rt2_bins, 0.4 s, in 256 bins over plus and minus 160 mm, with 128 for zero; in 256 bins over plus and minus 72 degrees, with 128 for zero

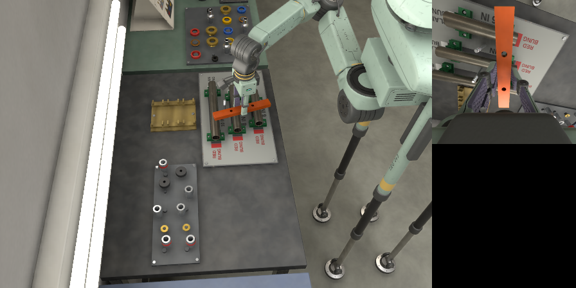R 575 -101 110, 1 1 -100, -25 97 1, 26. Base. Camera 717 838 1165, -3 -60 -80, -100 6 -1

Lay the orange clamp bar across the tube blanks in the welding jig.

0 139 86 129 128 128 107 255 128 128 128
